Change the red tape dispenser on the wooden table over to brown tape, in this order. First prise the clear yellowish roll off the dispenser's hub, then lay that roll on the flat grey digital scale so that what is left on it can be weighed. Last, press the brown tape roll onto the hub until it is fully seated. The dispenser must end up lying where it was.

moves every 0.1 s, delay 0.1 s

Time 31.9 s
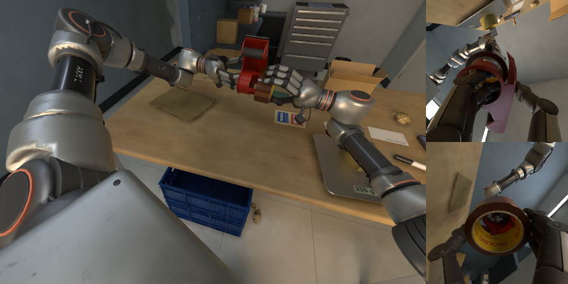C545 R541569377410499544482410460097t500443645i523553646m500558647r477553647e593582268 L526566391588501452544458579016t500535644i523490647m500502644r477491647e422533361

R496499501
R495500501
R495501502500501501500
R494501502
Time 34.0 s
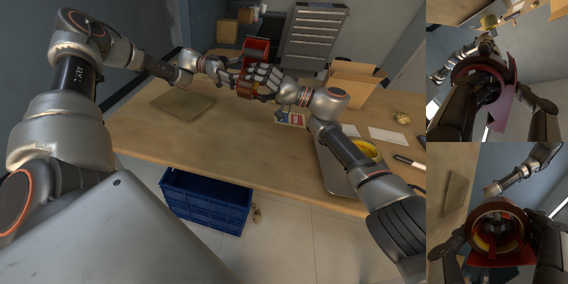C545 R529569383411498545482410460097t500443645i523553646m500558647r477553647e583580273 L526566391587501452544458579016t500535644i523491646m500502644r477491647e421532361

R487499504 Lt500459485m500513493r500526485
R487499504i500473498r500474499 Lt500458482i500520490m500514492r500521489
R487499503
R489499502500499499500
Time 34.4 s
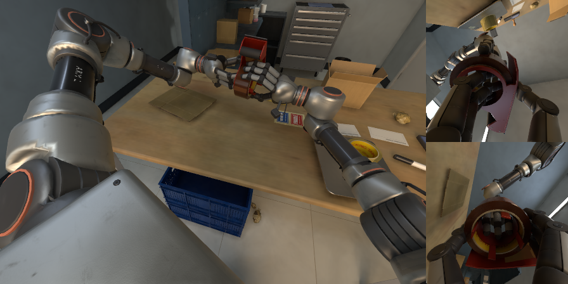C545 R526569384411498546482410460097t500443645i523553646m500558647r477554646e580580274 L524566392588501452544458579016t500537645i523492645m500503643r477492646e421533361

R491499501
R496499499
R500499496
R503499495
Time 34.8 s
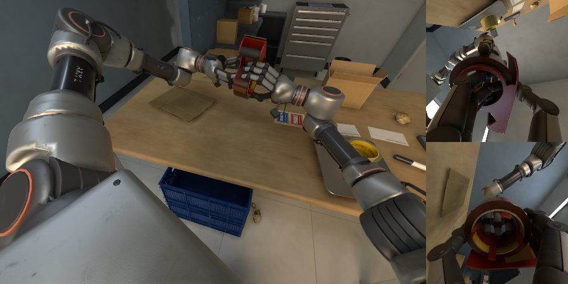C545 R526569384411498546481410460097t500443645i523553646m500558647r477554646e581580274 L524566392587501451545458579016t500537644i523492646m500503643r477492646e421533361

R505499495
R504499497
hold
Lt500459484i500522489m500516491r500523488
